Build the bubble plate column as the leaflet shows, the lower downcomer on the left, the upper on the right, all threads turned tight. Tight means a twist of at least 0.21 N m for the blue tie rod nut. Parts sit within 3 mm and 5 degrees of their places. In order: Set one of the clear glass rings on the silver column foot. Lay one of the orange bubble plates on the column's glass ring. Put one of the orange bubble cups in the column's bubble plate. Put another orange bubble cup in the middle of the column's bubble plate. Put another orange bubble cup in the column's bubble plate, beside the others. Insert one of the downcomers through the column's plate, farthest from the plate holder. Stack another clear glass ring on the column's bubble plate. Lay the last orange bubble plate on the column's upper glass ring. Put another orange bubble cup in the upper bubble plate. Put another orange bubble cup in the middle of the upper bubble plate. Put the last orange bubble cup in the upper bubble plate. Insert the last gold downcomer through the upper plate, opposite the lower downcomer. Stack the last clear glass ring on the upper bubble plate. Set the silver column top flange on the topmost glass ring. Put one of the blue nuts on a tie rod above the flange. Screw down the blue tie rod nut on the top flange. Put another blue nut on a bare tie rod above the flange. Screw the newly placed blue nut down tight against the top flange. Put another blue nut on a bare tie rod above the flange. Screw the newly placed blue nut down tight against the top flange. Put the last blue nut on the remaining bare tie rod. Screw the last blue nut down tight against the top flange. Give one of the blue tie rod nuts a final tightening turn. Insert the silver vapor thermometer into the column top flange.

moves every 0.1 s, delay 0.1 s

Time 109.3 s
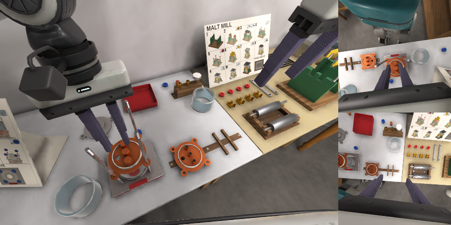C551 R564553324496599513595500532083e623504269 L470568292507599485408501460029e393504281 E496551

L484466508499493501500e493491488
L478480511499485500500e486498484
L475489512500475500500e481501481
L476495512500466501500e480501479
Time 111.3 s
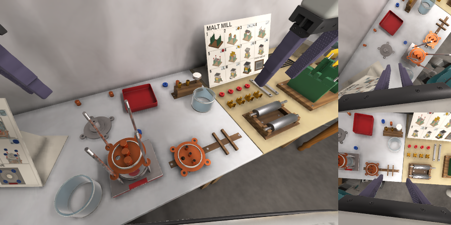C551 R564553324496599513595500532083e623504269 L427553314504599513595500469029e373502252 E496551

L492500504500492500500
L498500501
R500500500 L500500500
hold
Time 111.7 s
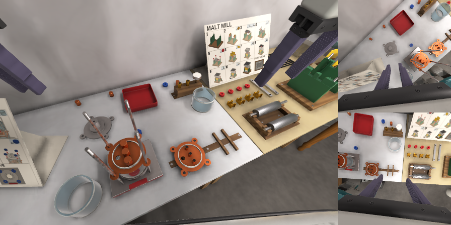C551 R564553324496599513595500532083e623504269 L424553315503599514598500480029e373503252 E496551

B500500501
B500500510
B499500525
R499500500 L499500499500499500500 B499500542
B499500555
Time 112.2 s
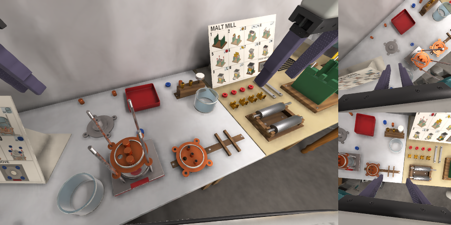C551 R563553324495599513595500532083e622504271 L424553315503599514598500480029e372503249 E496551

R498500501 B498500562
R499500501 L499500500 B498500564
B498500561
B499500552
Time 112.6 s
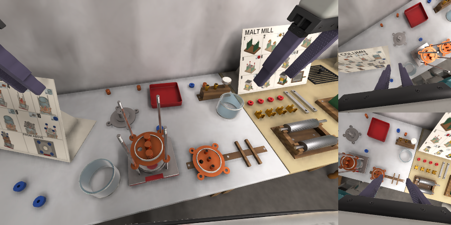C551 R563553324496599513595500532083e621504272 L424553315503599514598500481029e372503249 E496551

L501500500 B499500538
R501500500 B500500522
R502500499
L501500501
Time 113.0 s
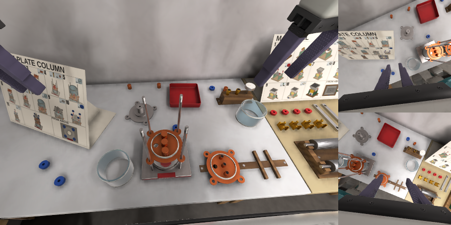C551 R563553324496599513595500532083e623504269 L424553315503599514598500481029e373503252 E496551

L501500501
hold
hold
R501508510500501500460
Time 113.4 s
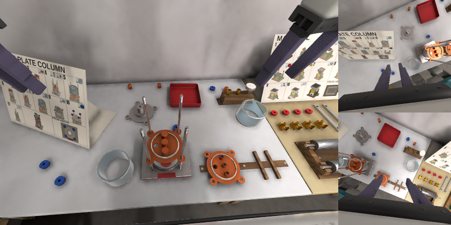C551 R563553324496599513595500532083e623504269 L424553315503599514598500481029e373503252 E496551

R503517522500502500460
R504526534500503500460
R504532543501505500500
R505535547502507500467e488505521
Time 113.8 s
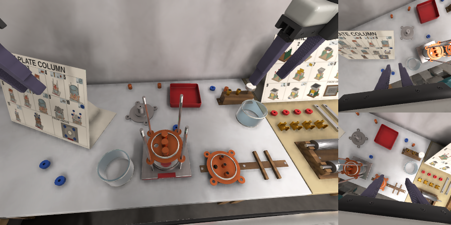C551 R565562335496599513596500528056e620507276 L424553315503599514598500481029e373503252 E496551

R506537549502507500500e486506522
R506537550502507500500e483509525
R506537550502508501500e481512526
R506538550503508500500e479514526
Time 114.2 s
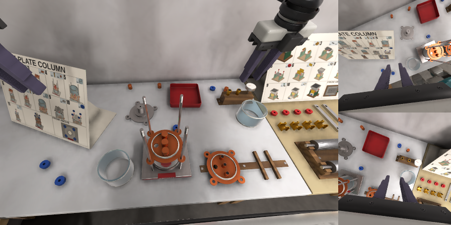C551 R567578357497599514598500518034e612510288 L424553315503599514598500481029e373503252 E496551

R505539548503507500500e477517526
R504541538502506500500e480520522
R503541526502504500500e485520517
R502534514502503500500e493517509
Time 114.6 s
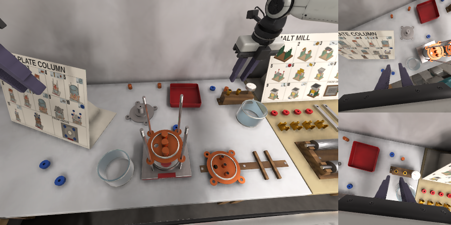C551 R570596375499599516600500508034e602519298 L424553315503599514598500481029e373503252 E496551

R501525506e497510504
R500513502e499505502
hold
hold
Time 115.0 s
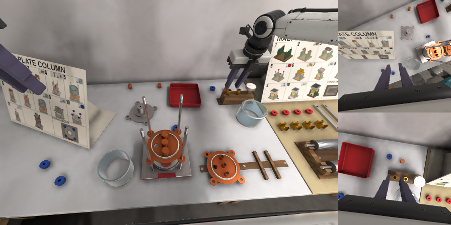C551 R570605377499599517600500506034e602522299 L424553315503599514598500481029e373503252 E496551

hold
hold
R500508501
R500516502
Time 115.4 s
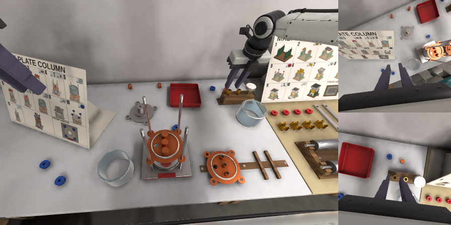C551 R570606378499598517600500506034e602522299 L424553315503599514598500481029e373503252 E496551

R500518502
R500514501
R500508500
hold
